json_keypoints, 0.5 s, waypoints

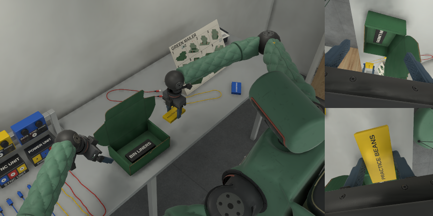R 637 -154 147, -1 -1 -100, -100 -2 1, 54. L 649 271 217, -1 -58 -82, 100 -2 0, 110. Base. Camera -109 674 1296, 50 -50 -71, -71 -70 0
{"right": {"points": [638.2, -152.3, 266.8, 674.4, -152.8, 146.6, 600.5, -154.6, 147.1]}, "left": {"points": [649.8, 340.2, 315.3, 713.5, 269.3, 217.6, 583.6, 272.6, 217.0]}, "base": [0.0, 0.0, 0.000]}

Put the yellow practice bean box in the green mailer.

{"right": {"points": [649.2, 41.5, 254.4, 684.3, 39.9, 134.2, 612.8, 42.5, 134.6]}, "left": {"points": [649.6, 340.1, 315.3, 713.4, 269.3, 217.6, 583.4, 272.6, 216.9]}, "base": [-0.1, 0.0, 0.000]}
